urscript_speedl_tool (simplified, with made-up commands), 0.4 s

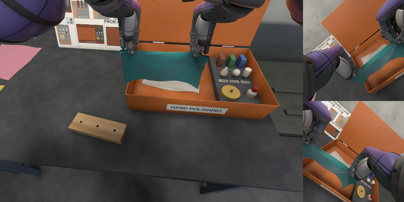R 112 213 314, 1 100 2, 0 -2 100, 0, tips 16 36 123, 21 51 124, 4 46 125, -12 47 122. L -48 213 330, 0 100 2, -18 2 -98, 0, tips 15 -33 124, 19 -48 125, 4 -45 125, -13 -47 121. Base. Head 0 54. Camera 445, 0 81 59, 100 0 0

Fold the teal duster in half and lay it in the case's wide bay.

right: speedl(in_tool([0.000, 0.000, 0.000, 0.00, 0.00, 0.00]), a=5)
right: rq_move(255)
right: set_thumb([0.000, 0.000, 0.000])
right: set_index([0.000, 0.000, 0.000])
right: set_middle([0.000, 0.000, 0.000])
right: set_ring([0.000, 0.000, 0.000])
left: speedl(in_tool([0.000, 0.000, 0.000, 0.00, 0.00, 0.00]), a=5)
left: rq_move(255)
left: set_thumb([0.000, 0.000, 0.000])
left: set_index([0.000, 0.000, 0.000])
left: set_middle([0.000, 0.000, 0.000])
left: set_ring([0.000, 0.000, 0.000])
set_base([-0.009, -0.084, 0.009])
set_head([0.00, 0.00])
